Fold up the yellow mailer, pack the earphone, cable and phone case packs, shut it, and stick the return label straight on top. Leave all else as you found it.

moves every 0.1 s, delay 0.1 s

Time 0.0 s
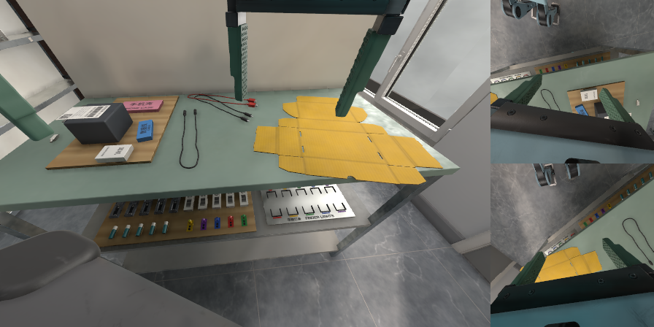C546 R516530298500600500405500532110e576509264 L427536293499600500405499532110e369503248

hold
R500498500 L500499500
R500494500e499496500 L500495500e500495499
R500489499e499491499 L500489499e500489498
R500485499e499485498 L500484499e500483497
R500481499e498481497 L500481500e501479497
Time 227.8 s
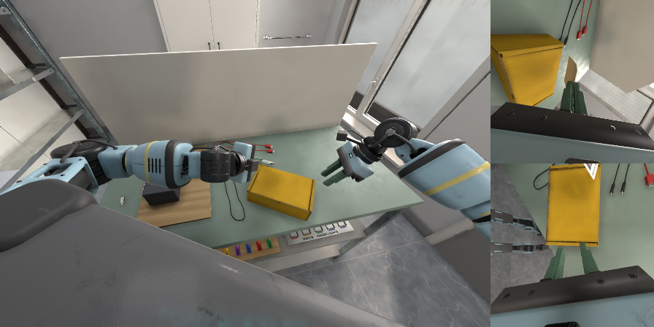C546 R568614335453588506513500599030e619575260 L518604350554554564516419556000e408576317

L547504488499492512500e576501517
L546504488500490513500e579497510
L542503488501489512500e575496502
L526502492501493508500
L508501496
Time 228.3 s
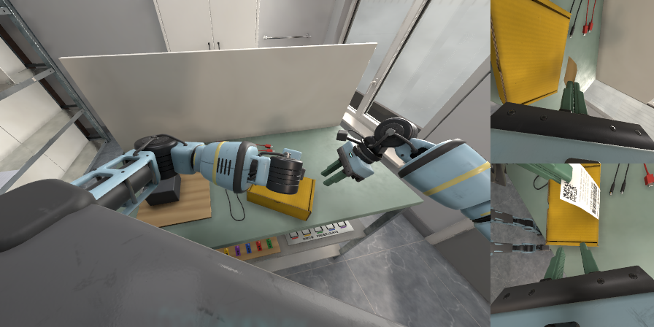C546 R568614335453588506513500599030e619575260 L542606344530564571523423559000e448577324

hold
hold
hold
hold
R491508506 L498506496
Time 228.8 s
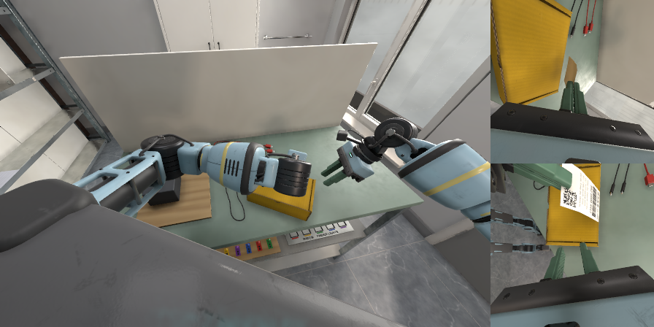C546 R568614335453588506513500599030e619575260 L543606344528564571524423560000e453577324

R480517512 L495511492
R476521513 L496514495
R479518513 L498514497
R487511508 L496521490
R496504502 L494528483
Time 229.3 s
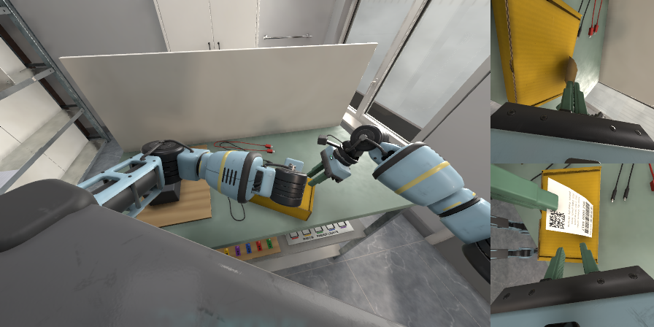C546 R558623341453588506512500599030e611579266 L541614340528564571524423560000e451581322

L494532484
R497501501 L495531489
R479506509 L497519495
R460511516 L499506499
R460515516
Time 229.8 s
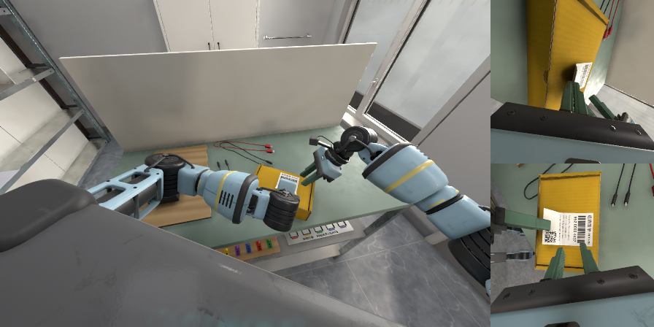C546 R552625344453588506512500599030e608579268 L539626335528564572523423559000e450588320

R472517512
R486515506
R496511502 L501500500500500500520
R501508500 L500498499
R500505499 L500496499
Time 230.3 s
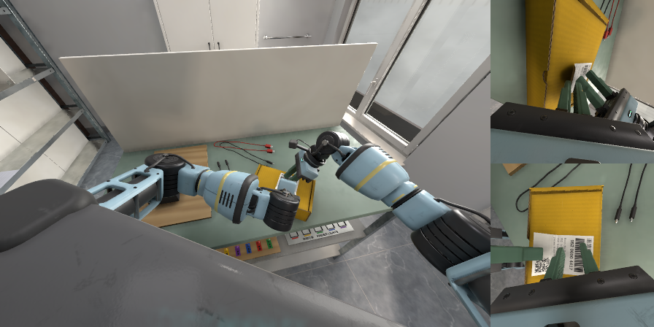C546 R542632348453588506513500599030e597582274 L539626335528564571523423560020e450588320

hold
R500504500
L500500500
L499500498
L494496485500500500503e500499501
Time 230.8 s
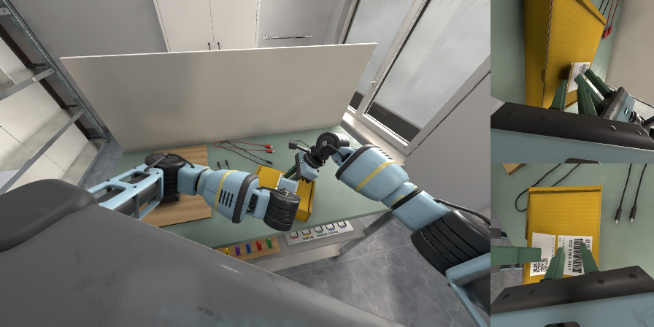C546 R542632348453588507513499599030e597582274 L539625335528564571523423560020e450588320

R500502499499501500500 L488491474500501500508e497498501
R501495496499504500500 L484480484498507501500e483489507
R503487493499508499534 L481471502497513502505
R508487487500512499500 L476473515497516503500
R512496482500514500500 L471480520497516503506
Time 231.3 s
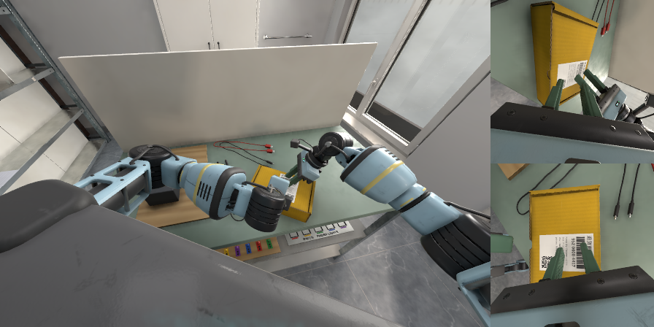C546 R543628344455589512524499597047e604581270 L529614330538567564536426557033e437580323

R509509486500509501500 L468487522496516503500
R503514496 L467489523496516503505
R500512500 L466491524496516503500
R499505501 L466491524496517503506
R495495501 L467491523496517503500
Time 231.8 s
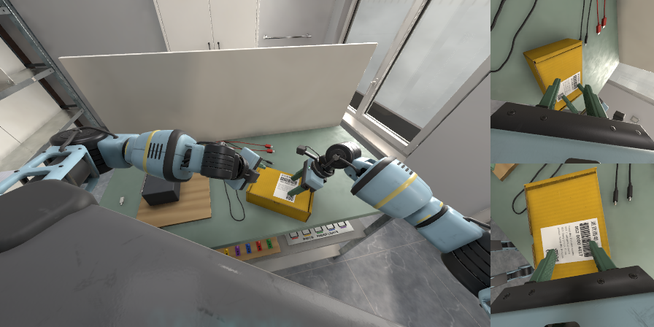C546 R546632341455588516532499595064e608585266 L511608342550574544557433548050e406566319

R488487504 L469491522497515502500
R476488510 L481494514498509501500
R468497513 L494499504
R478508509 L500501500
R494513503
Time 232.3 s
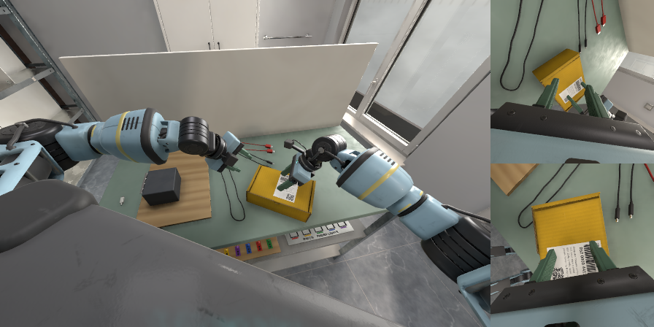C546 R535629345455588515531500595064e601583271 L502606348555576534564436541050e397561314

R501511500
R500504499500500500500
R502494499
R504482498
R507468497
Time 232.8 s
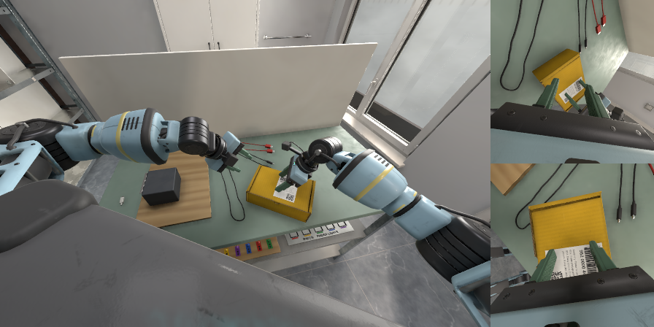C546 R535630345455588515532500595064e600584271 L502606348554577534564436541050e397561314

R511460494
R519463488
R527471482500500500497
R533479479
R535482477
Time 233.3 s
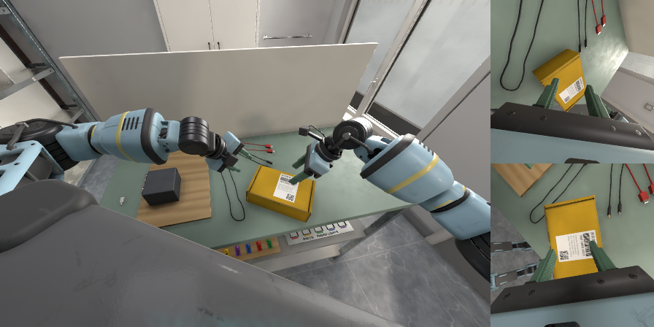C546 R545612339456588516532499595061e609576268 L502606348554576534564436541050e397561314

R535484476
R534485476
R534485476
R532486477
R520491486
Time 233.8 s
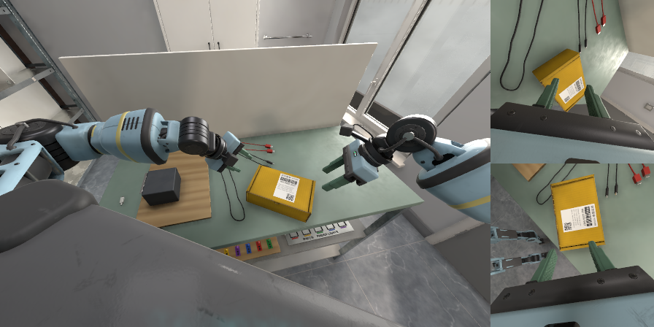C546 R566602325456588516532499595061e627572251 L502606348554576534564436541050e397561314

hold
hold
hold
R500500500 L500500500
hold
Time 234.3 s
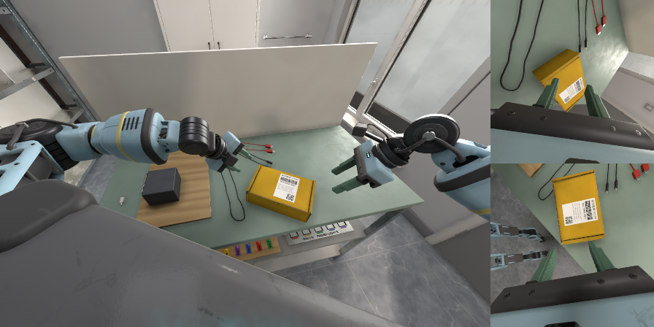C546 R568602324455588515532500595061e628572250 L502606348554577534564436541050e397561314

R501500500
hold
hold
R500501500
hold
hold
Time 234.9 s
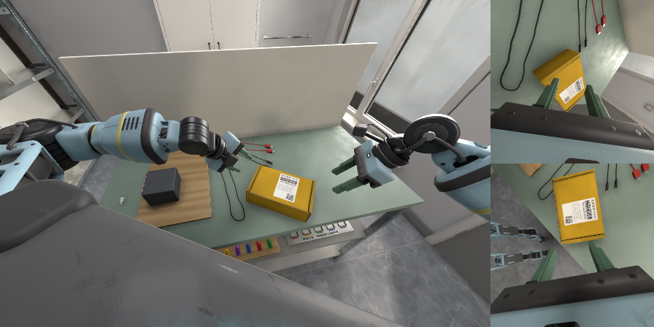C546 R568602324455588515532500595061e628572250 L502606348554577534564436541050e397561314

hold
hold
hold
hold
hold
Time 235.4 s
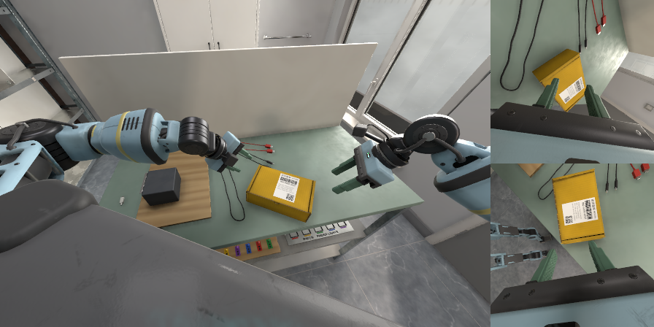C546 R568602324455588515532500595061e628572250 L502606348554577534564436541050e397561314

hold
hold
